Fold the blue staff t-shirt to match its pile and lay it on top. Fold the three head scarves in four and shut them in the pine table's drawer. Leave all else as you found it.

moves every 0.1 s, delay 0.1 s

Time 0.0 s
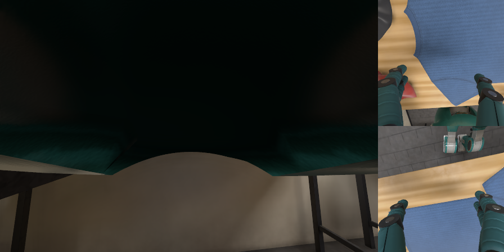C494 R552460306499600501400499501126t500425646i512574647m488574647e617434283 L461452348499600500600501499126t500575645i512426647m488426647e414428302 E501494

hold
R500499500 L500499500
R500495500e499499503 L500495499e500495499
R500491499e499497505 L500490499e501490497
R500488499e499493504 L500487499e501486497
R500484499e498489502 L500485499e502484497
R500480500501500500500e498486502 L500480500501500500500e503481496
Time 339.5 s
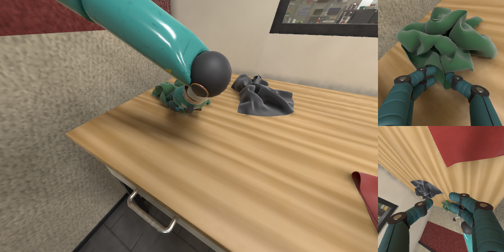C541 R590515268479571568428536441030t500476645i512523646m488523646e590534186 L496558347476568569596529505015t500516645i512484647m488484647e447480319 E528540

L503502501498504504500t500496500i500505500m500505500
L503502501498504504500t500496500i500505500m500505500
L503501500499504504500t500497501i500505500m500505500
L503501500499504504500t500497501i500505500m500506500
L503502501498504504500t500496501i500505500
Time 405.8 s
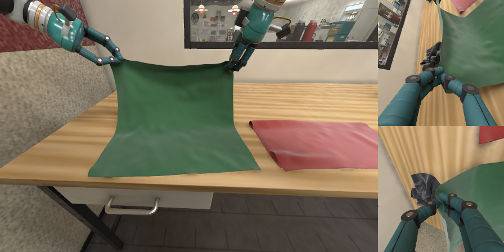C535 R535518360481585550489549413000t500493646i512504647m488504648e598482279 L444514364572557539484568429000t500503646i512498647m488495647e389465269 E500535

R502507490501500500500 L502510483501504502500
R502508490502500499500 L502511481501504502500
R502508489 L502511481502505502500
R502509488501500500500 L501511482502505502500
R502508487502499500500 L502510482501505502500
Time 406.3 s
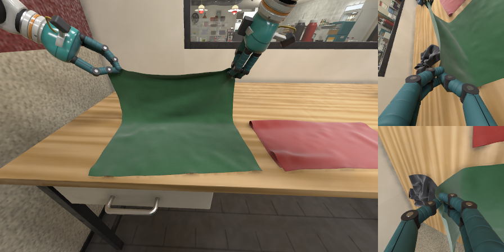C535 R536522355482584552490551414000t500493646i512504647m488504648e601485276 L445519355573559535477570432000t500503646i512498647m488495647e385465265 E500535

R502508487 L502510481501504502500
R502508486501500500500 L502510480501505502500
R502508485501500500500 L501510481502505502500
R502508485502499500500 L502510481502505502500
R502508484 L502509480502505502500
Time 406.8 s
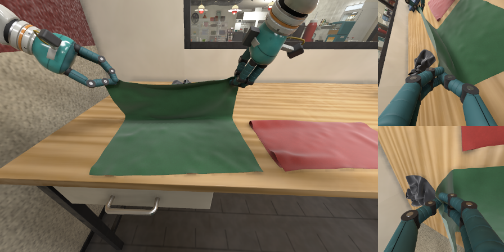C535 R537526348481582554491554416000t500493646i512504647m488504648e607488272 L446525345574561530468571437000t500503646i512498647m488495647e380465260 E500535

R502507483502499500500 L502508480502506502500
R502508481 L501508480502506502500
R502508481502500499500 L502508480502506502500
R502508481502500499500 L502508480502505502500
R501508480502499500500 L502508480502505502500
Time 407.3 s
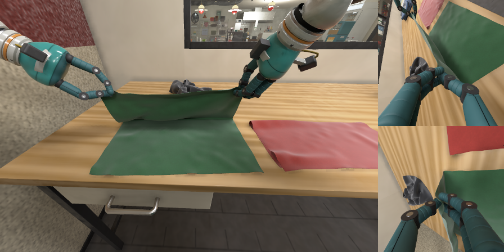C535 R538530337481580558492557418000t500493646i512504647m488504648e613492265 L447530332574562525458572444000t500503646i512498647m488495647e376465254 E500535

R502508480502499500500 L502508480502506503500
R502509481502500499500 L501508480502506503500
R501509482502500499500 L501509480502506502500
R501509482502499499500 L501510480502506502500
R502510482502500499500 L502510481502506502500
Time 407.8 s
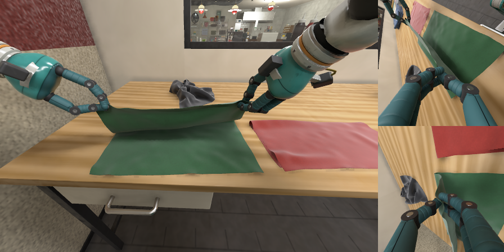C535 R539535327481577560493560421000t500493646i512504647m488504648e617494261 L448534322574565520450572451000t500503646i512498647m488495647e373465251 E500535

R502511483502500500500 L502511482502506502500
R502512483502500500500 L501512482503507501500
R502512483502500499500 L500512482503507501500
R501512484502500499500 L501512482503506502500
R501512484503500499500 L501513483503506502500
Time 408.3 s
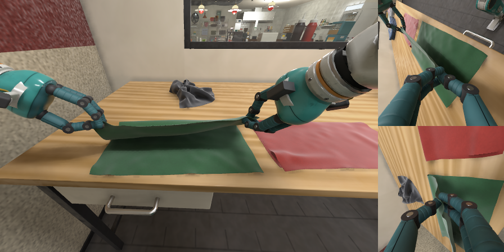C535 R540541318482575564494564423000t500493646i512504647m488504648e620498255 L448541312574566515443573462000t500503646i512498647m488495647e371467247 E500535

R502513484 L501514483503507502500
R501513485502500499500 L501514483503507502500
R501514486503500499500 L501514483503507501500
R501516485503499498500 L501515484504508501500
R501516486502499498500 L501516485505509502500e500504500
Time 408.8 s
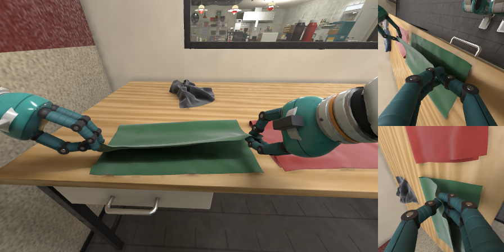C535 R541548309484572567496568426000t500493646i512503647m488504648e622504249 L449548302573567509436573474000t500503646i512498647m488495647e370469245 E500535

R500515487502499498500 L501515487505508502500
R500512490 L501512490504506501500
R500508493 L501508493502504501500
R500504497501500500500 L500504497
L500501499
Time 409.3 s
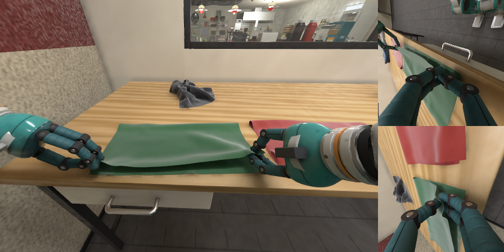C535 R541555304485571569498570428000t500493646i512503647m488504648e622508244 L449555296573569505432573487000t500503646i512498647m488495647e370472245 E500535

L500500500500500500500
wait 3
R500501499 L500501500
R500502498 L500502500
R500503497501499499500 L500504499
R500504496e500506494 L500504499501500500500
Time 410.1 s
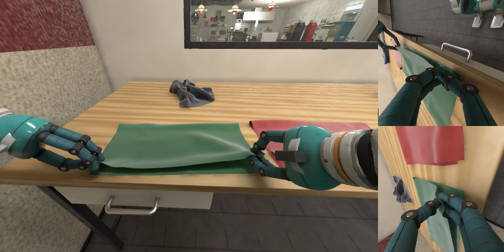C535 R541555303485570569498570429000t500493646i512503647m488504648e622509243 L449555296573569505432573487000t500503646i512498647m488495647e370472245 E500535

R500505496502499499500 L500504499
R501504496 L500504499
R501503497 L500504500
R500502498501500500500
R500502499 L500501500
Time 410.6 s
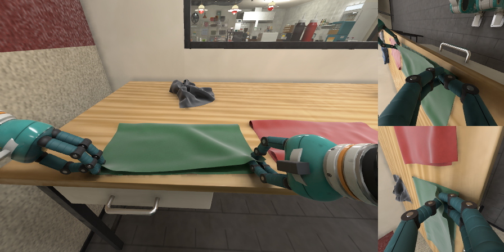C535 R541557301485569571501572430000t500493646i512503647m488504648e622511240 L449557296573569506432573488000t500503646i512498647m488495647e370473245 E500535

hold
hold
hold
R500499500t500510495i500492496m500491495 L500499500500500499500t500498499i500502499m500503499
R500498500t500502497i500500498m500500497 Lt500504499i500495499m500497499
R500497500t500492499i500510499m500510498 L499498500t500512500i500488500m500490500
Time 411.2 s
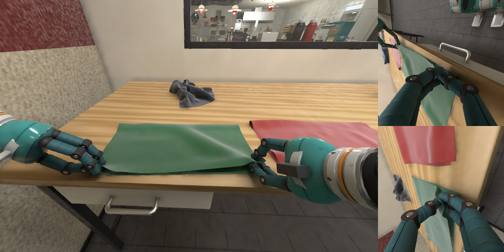C535 R541558301485568571501572431000t500493646i512504647m488504648e622512240 L449558296573568506433573488000t500504646i512498647m488495647e370474245 E500535

R500497500500499500500t500489500i500513500m500513499 L500497500t500514500i500485500m500488500
R500497500t500488501i500513500m500513500 L500497500t500512501m500489500
R500498500t500494500i500507500m500507500 L500498500t500506500m500495500
Rt500498500m500502500 Lt500502500
R500499500 L500499500500501500500
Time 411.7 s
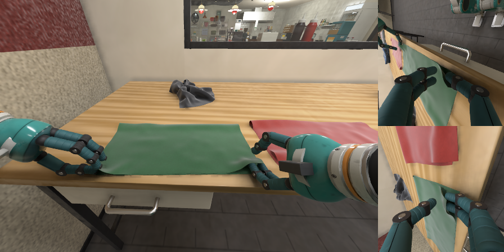C535 R541556301484568571501572431018t500482646i512517647m488517647e623511240 L449556296573568506433573488017t500518646i512484646m488483647e370473244 E500535

hold
L500500500
hold
hold
R500500498 L498500500
R501500495 L495500499
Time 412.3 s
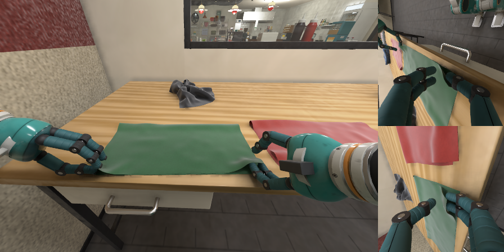C535 R541556301484568571501572431018t500482646i512517646m488517647e623511240 L449556296573568505433573488018t500518646i512483647m488483647e370473244 E500535

R503500492 L490499499500499500500
R504499489 L487499498
R504499488 L486499498
R504499488501501499500 L486499498
R504498488 L486498498
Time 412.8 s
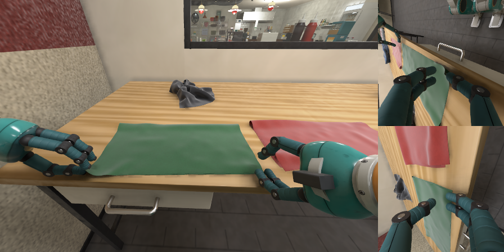C535 R543556296484568571501572431018t500482646i512517646m488517647e625510237 L443556295573568506433573488018t500518646i512483647m488483647e368472241 E500535

R503497488500500500500 L487498497
R503497489e503507482 L487496498
R503496491e500519470 L487495498
R501496496499500501500e492530461 L489493499
R502497499e485535457 L491492500
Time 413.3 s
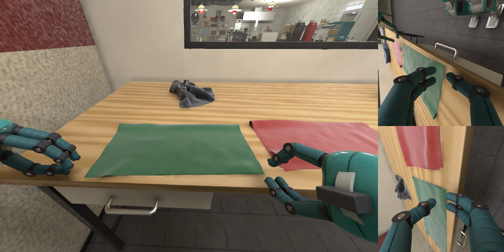C535 R545554290485568571501572431018t500482646i512517646m488517647e626514228 L436554294573568506433573488018t500518646i512483647m488483647e366470237 E500535

R503498500e488523471 L495494500
R502500500
hold
hold
L500500500
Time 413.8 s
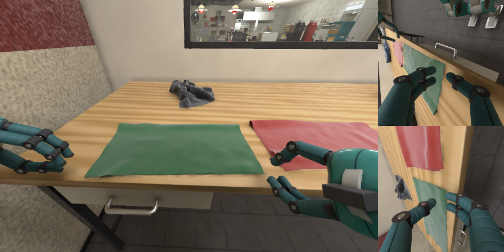C535 R545553290484569571501572430018t500482646i512517646m488517647e622523217 L434552294573568506433573488018t500518646i512483647m488483647e366468236 E500535

B494498500
B483494500
B471490500
B461486500
B453483500
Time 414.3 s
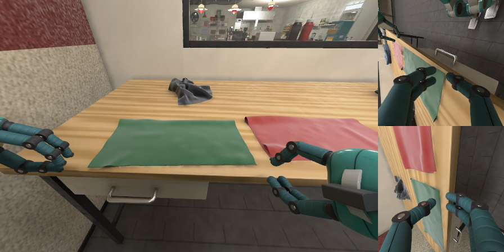C536 R545553290484569571501572430018t500482646i512517646m488517647e621523218 L434552294573568506433573488018t500518646i512483647m488483647e365468237 E500535

B446480500
B442479500
B441479500
B442480501
B446481501
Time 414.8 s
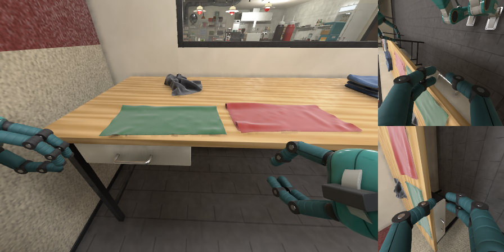C535 R545553290484569571501572430018t500482646i512517646m488517647e620523220 L434551294573568506433573488018t500518646i512483647m488483647e364468239 E500535

B452483500
B460485500
B469489500
L499501502499500500500 B480493500
B492497500
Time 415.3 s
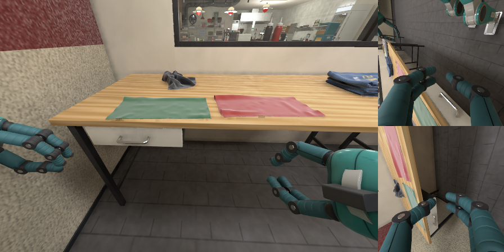C535 R545553290484569571500572431018t500482646i512517646m488517647e621523218 L434551294573568506433573488018t500518646i512483647m488483647e365468237 E500535

hold
hold
hold
hold
hold
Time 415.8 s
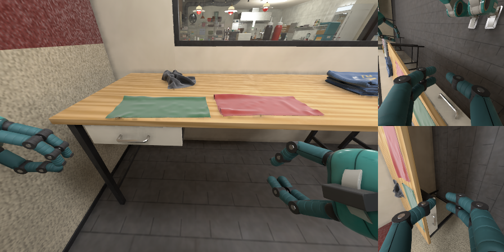C535 R545553290484569571501572430018t500482646i512517646m488517647e622523217 L434552294573568506433573487018t500518646i512483647m488483647e366468236 E500535

hold
hold
L501501502500498500500t500507500i500493500m500492500
L502502503501494500500t500509500i500491500m500491500
L503504505502490500500
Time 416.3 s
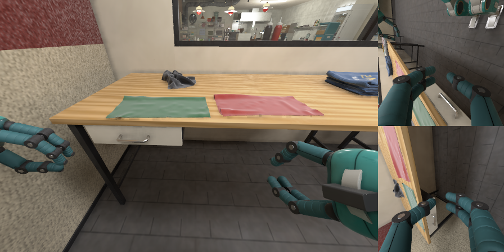C535 R545553290484569571501572430018t500482646i512517646m488517647e622523217 L434552295573568508433573486025t500522646i512480647m488480647e366468236 E500535

L504506508502487500500
L504507510503486499500
L505507510503485499500
L505507510503485500500
L505507510503485500500
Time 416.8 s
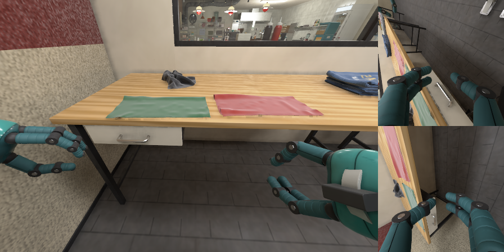C535 R545553290484569571501572430018t500482646i512517646m488517647e622523217 L437555300569567529439575473036t500527646i512474647m488474647e365469234 E500535

L504507510503486499500
L503508511502486499500
L504508511502485499500
L504508512503485499500
L503508511503486499500
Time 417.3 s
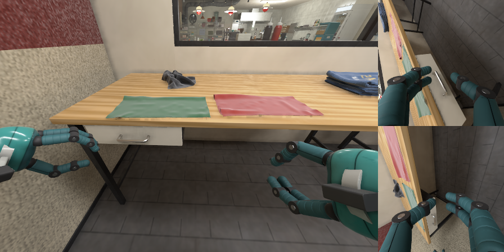C535 R545553290484569571501572430018t500482646i512517646m488517647e622523217 L439560306559564550450577461036t500527646i512474647m488474647e366472236 E500535

L503509511503486498500
L503509511503486498500
L504509511503485498500
L504508512503485498500
L504509512503486497500
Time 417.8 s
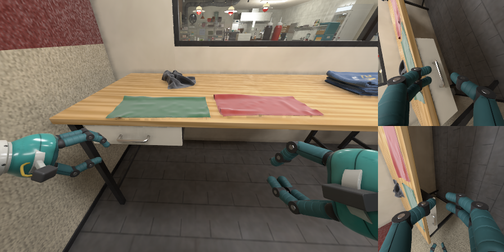C535 R545553290484569571501572430018t500482646i512517646m488517647e622523217 L440564313544559567465581453036t500527646i512474647m488474647e368481239 E500535

L503510512504486497500e509522508
L503510514504485498500e511522510
L504511516503485498500
L504513516503486498500
L504514517503486498500
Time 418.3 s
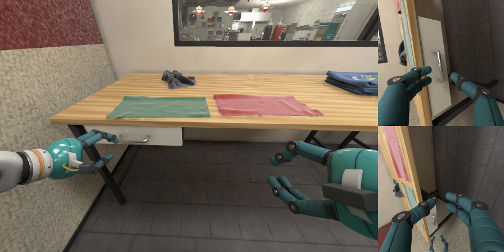C535 R545553290484569571501572430018t500482646i512517646m488517647e622523217 L441570322527553581482585450036t500527646i512474647m488474647e373493243 E500535

L504515520503485498500
L504518523503486499500
L504520525503487500500
L503517520502490500500e523519512
L501511513501493500500
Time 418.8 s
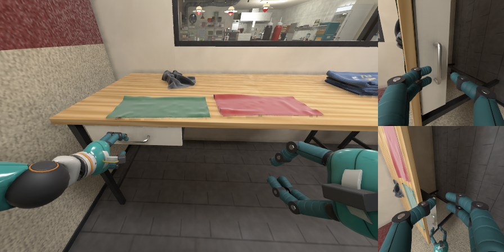C535 R545553290484569571501572430018t500482646i512517646m488517647e622523217 L443580334506548588497588453036t500527646i512474647m488474647e385510249 E500535

L500504507
hold
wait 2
E502501
E517506
E541514
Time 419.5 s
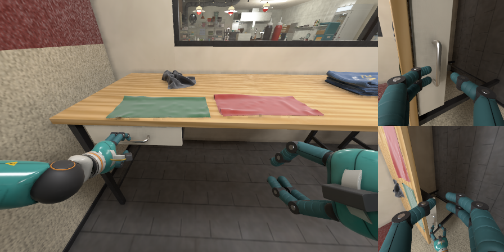C536 R545553290484569571500572430018t500482646i512517646m488517647e622523216 L443581337502547588498588453036t500527646i512474647m488474647e390512251 E500535

E558520
E555519
E536512
hold
hold
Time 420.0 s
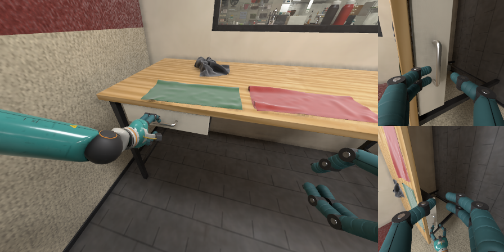C540 R559552279502569573484572432018t500482646i512517646m488517647e615522189 L470580348523547585487588455036t500527646i512474647m488474647e398511278 E514540

hold
hold
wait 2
L501502503t500499500i500501500m500501500
L502503506t500495499i500503499m500504499
L503504509t500496500i500503500m500504500
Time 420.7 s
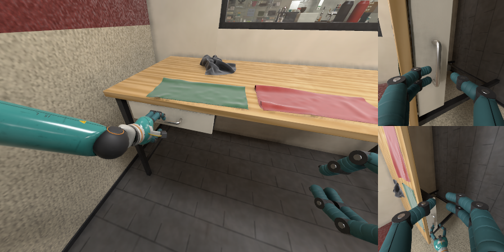C541 R560552277503569572483572433018t500482646i512517646m488517647e614522187 L473580350525547585486588455035t500527646i512474647m488475647e399511280 E515540

L503505511t500497500i500502500m500502500
L504506511t500495498i500504499m500504499
L504506511t500499500i500501500m500501500
L503505512t500501500i500501500
L504505511t500502501i500500501
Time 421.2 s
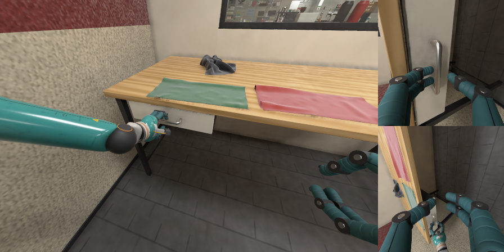C541 R560552277503569572483572433018t500482646i512517646m488517647e614522187 L475583356525547585486588455026t500522645i512478646m488479646e404513281 E515540

L503505509
L502503507
L501501504
hold
hold
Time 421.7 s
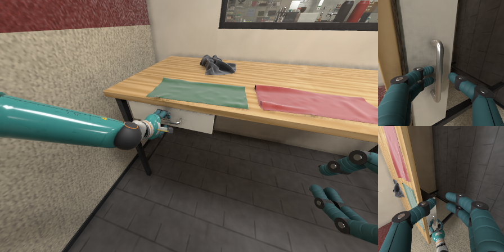C541 R560552277503569573482572433018t500482646i512517646m488517647e614522187 L477585360525547585486588455028t500523645i512478647m488478647e407514282 E515540

Lt500496500i500505500m500504500
Lt500495500m500505500
Li500506500m500505500
Lt500495500i500506500m500505500
Lt500495500i500506500m500505500
Li500506500m500505500
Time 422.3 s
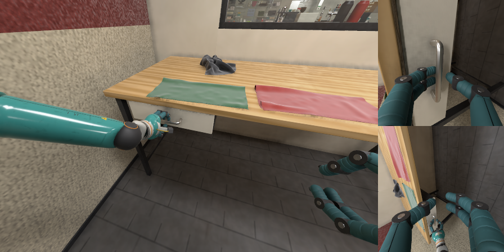C541 R560552277503569573482572433018t500482646i512517646m488517647e614522187 L476585360525547585486588455015t500517645i512485647m488484647e407514282 E515540

Lt500495500i500501499m500502500
Lt500495500m500500499
Lt500495500i500499499
Lt500495500
Lt500495500
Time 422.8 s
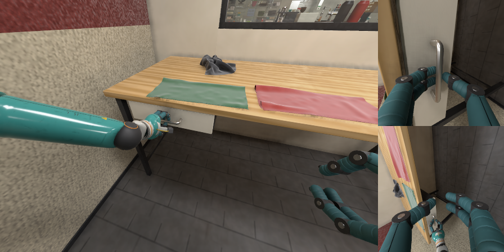C541 R560552277503569572482572433018t500482646i512517646m488517647e614522187 L476585360525547585486588455008t500510645i512485647m488485646e407514282 E515540

Lt500499499i500502499
Lt500491495i500510497m500509497
Lt500482489i500517493m500517493
Lt500478486i500520491m500520491
hold
Lt500481489i500513495m500512495
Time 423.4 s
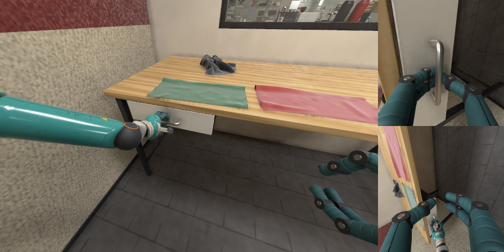C541 R560552277503569572482572433018t500482646i512517646m488517647e614521186 L476586360525548584486588455000t500502642i512494643m488494643e408514282 E515540

Li500511495m500511496
Lt500483490m500511495
Lt500482490i500512494
Lt500481489m500511494
hold
Li500512494
hold
hold
Lt500480488m500511495
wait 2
L499498497t500479487
L499498494m500511494
L497498489
